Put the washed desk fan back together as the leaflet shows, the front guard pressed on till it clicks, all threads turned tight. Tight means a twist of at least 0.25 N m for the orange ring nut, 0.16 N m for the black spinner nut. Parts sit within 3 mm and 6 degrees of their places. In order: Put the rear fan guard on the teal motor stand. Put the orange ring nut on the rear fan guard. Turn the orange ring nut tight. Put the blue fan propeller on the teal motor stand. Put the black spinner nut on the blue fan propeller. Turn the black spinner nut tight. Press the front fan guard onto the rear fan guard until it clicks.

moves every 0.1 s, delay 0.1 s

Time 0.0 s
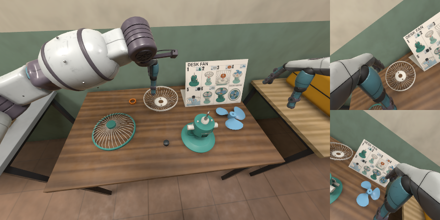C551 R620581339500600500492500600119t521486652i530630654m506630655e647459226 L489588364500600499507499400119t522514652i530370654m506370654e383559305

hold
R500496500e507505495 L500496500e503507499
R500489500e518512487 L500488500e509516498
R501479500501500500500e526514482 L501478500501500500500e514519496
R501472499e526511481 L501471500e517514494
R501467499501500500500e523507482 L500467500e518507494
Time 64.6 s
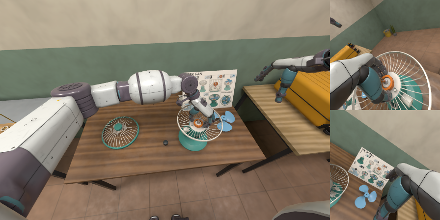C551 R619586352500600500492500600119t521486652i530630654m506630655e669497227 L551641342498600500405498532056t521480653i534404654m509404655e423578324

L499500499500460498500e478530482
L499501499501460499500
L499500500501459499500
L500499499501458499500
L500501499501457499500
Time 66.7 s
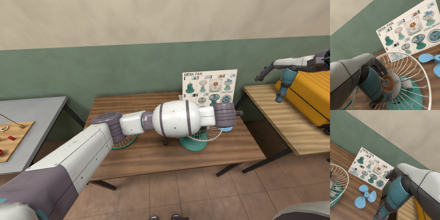C551 R619586351500600500492500600119t521486652i530630654m506630655e669497226 L551641342501600500534499406056t521480653i534404654m509404655e447606313

hold
L500500500500500501500t500497500i500503500m500503500
Lt500493500i500506500m500507500
L501500500t500490500i500509500m500510500
L501500500500502501500t500495500i500505500m500505500
L500500500500510501500t500501500i499500500m500501500
L500500500500521500500t501497500i499501500m500502499
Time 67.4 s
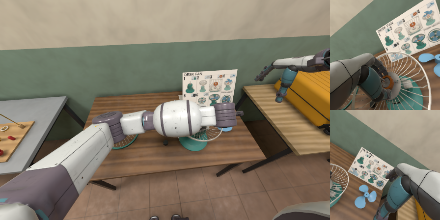C551 R619586351500600500492500600119t521486652i530630654m506630655e669497226 L551641342500600500534500406044t521475653i534410655m509411655e447606313

L500500500500536499500t501492499i499504499m500504498e459479509
L500499501500548499500t501488498i500506499m500505498
L500499501500556499500e441466507
L500499501499558499500t501488498i500506499m500506498
L500498501499556499500e453464504
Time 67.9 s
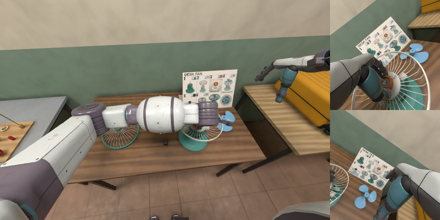C551 R619586351500600500492500600119t521486652i530630654m506630655e669497226 L551641342498600500471500404043t522474653i534410654m509411654e429595317

L500499501499551498500
L501499501499546498500t500489498m500506499e476465508
L501499501499541498500
L501498501499538499500e496463512
L501498501499536499500
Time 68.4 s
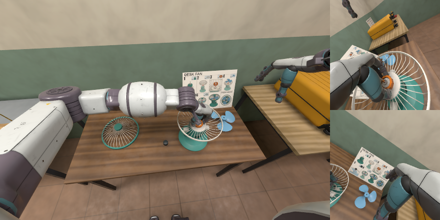C551 R619586351500600500492500600119t521486652i530630654m506630655e669497227 L551642342499600502406499465043t521475653i534411654m509412654e414575322

L501499502499535499500
L501499501498535500500
L501498501499536500500
L502499501499539500500e525519502
L502499501499542500500
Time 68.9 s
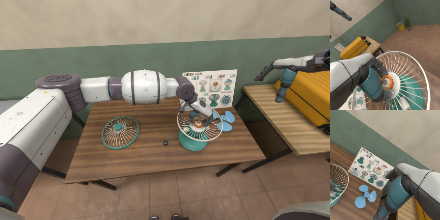C551 R619586351500600500492500600119t521486652i530630654m506630655e669497227 L551642342500600501402499520043t522475653i534411654m509412655e418570325

L502499500499547501500
L502499500500553501500
L502499499500557502500
L502499499500559502500e566488509
L502499499500558502500
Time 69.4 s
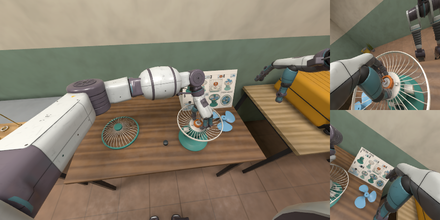C551 R619586351500600500492500600119t521486652i530630654m506630655e669497226 L551641342502600501449500586043t522474653i534410655m509412655e439576327

L502498498500553502500e557482505
L502499498500545502500t498488498
L501498499501533502500
L501498499501521502500
L501498499501510502500
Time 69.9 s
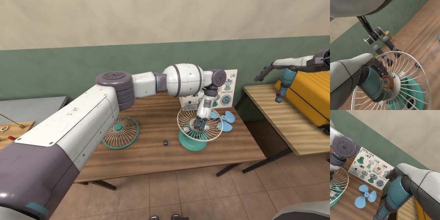C551 R619586351500600500492500600119t521486652i530630654m506630655e669497227 L551642342502600499529500596043t522475653i534411654m509412655e462570329

hold
hold
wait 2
Lt499492499i499504500m500503499
L501498499500498500500t500498500i500501500m500501500
L501498499500490500500t500501500i500499500m500499500e494500501
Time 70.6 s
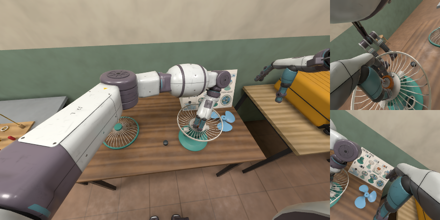C551 R619586351500600500492500600119t521486652i530630654m506630655e669497226 L551641342500600500537500593043t522475653i534411655m509412655e465569329

L501499500500479500500
L501499501500464500500i500499500m500499500
L500500501500452500500t500501500i500499500m500499500e456514498
L498500502500444499500t500504500i500497500m500496500
L498500501500441499500t500506500i500494500m500493500e437512494
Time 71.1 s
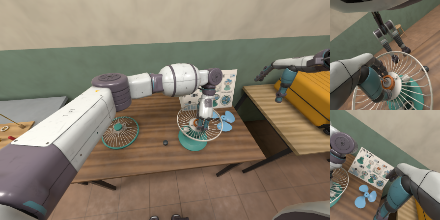C551 R619586351500600500492500600119t521486652i530630654m506630655e669497227 L552641342499600501493499600047t522477653i534409655m509410655e454572329

L498500501499442498500t500503500i499496500
L499499501500444498500e440504490
L499499500500450497500t500499500e448494492
L499499500500456497500e457485495
L499499500500461497500
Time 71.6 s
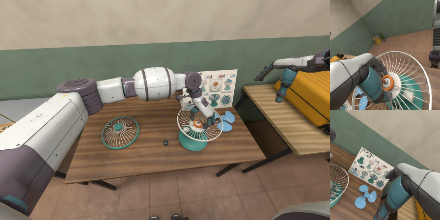C551 R619586351500600500492500600119t521486652i530630654m506630655e669497226 L552641342498600500414498552057t522481653i533404655m509404655e427574326

L499500500500463498500e475479499
L499500499500465499500
L499499500500467499500
L499501498500467499500
L499500499501465499500
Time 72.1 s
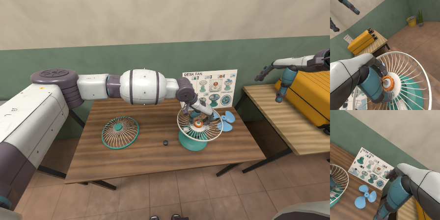C551 R619586351500600500492500600119t521486652i530630654m506630655e669497227 L551641342499600499400499491057t522480653i533404655m509403655e416566325

L500500499501463499500
L500500500501462499500e505528493
L500500500501458500500
L500500500501452501500e525532496
L501501499501446501500
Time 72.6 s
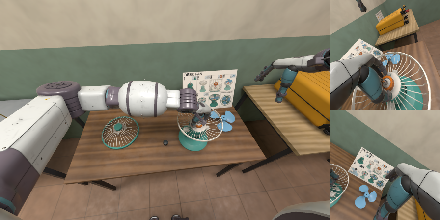C551 R619586351500600500492500600119t521486652i530630654m506630655e669497226 L551641342500600499426499433057t521480653i533404655m509403655e416577322

L501500499501443501500e550534498
L501501498501445501500
L501500499502450502500e555527496
L501501499501460502500
L500500499501472502500e535507499
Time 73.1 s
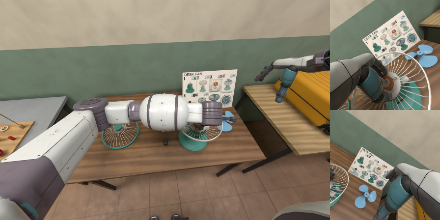C551 R619586351500600500492500600119t521486652i530630654m506630655e669497227 L551641342502600499508498400057t521480653i533404655m509403655e436594319

L499501499501484503500
L500499500501493502500e511494504
hold
hold
hold
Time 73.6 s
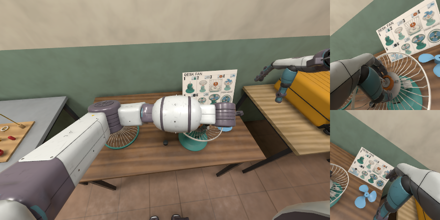C551 R619586351500600500492500600119t521486652i530630654m506630655e669497227 L551641341501600500535500406057t521480653i533404655m509403655e446596319

Lt500499500i500501500m500501500
Lt500496500i500504500m500505500
L500500501500500501500t500492500i500508500m500508500
Lt500490500i500506500m500506500
L500500501500502501500t500496500i500506500m500506500
L499500500500510500500t500499499i500502499m500502499
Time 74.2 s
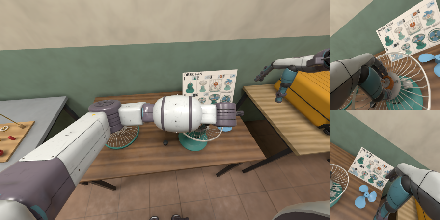C551 R619586351500600500492500600119t521486652i530630654m506630655e669497227 L551641342500600500535500406045t521475654i533409655m509410655e446595319

L499500500500521500500t500494498i500504499m500504498
L500500501500536500500t501489498i500505499m500505498e462477507
L500500501500548500500t500488498
L499499501500556499500i499506499m500506498e443465505
L499499501500559499500t501488498m500505499
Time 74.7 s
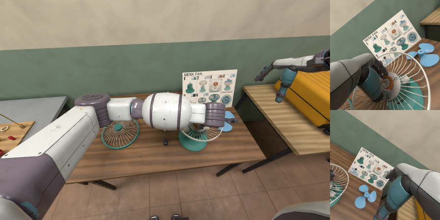C551 R619586352500600500492500600119t521486652i530630654m506630655e669497227 L551641342498600500490500400044t521475653i534411655m509411654e434588322

L499499501499556499500e454464501
L500499501499551498500
L500499502499545498500e479463504
L500499501499539498500
L500499502499534499500
